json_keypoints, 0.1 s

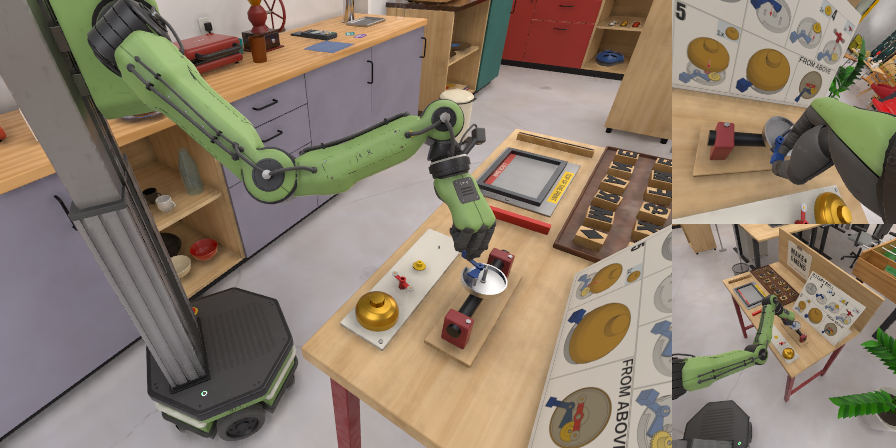R 504 -585 958, 0 0 -100, -6 -100 0, 1, tips 15 35 124, 16 57 125, 6 44 63, -10 42 56. Base. Camera 123 -966 1416, 28 74 -61, 92 -39 -5
{"arm": {"points": [504.5, -585.1, 1078.4, 505.1, -574.3, 958.5, 503.8, -594.9, 958.4], "thumb": [15.5, 35.1, 124.0], "index": [16.0, 57.0, 124.8], "middle": [6.3, 44.4, 63.4], "ring": [-10.0, 42.2, 56.0]}, "base": [0.0, 0.0, 0.000]}

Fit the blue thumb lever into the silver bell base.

{"arm": {"points": [505.4, -584.9, 1078.2, 505.8, -574.3, 958.2, 504.8, -594.3, 958.1], "thumb": [15.9, 48.3, 119.6], "index": [18.0, 43.8, 119.9], "middle": [6.3, 45.4, 62.4], "ring": [-10.0, 43.2, 56.0]}}
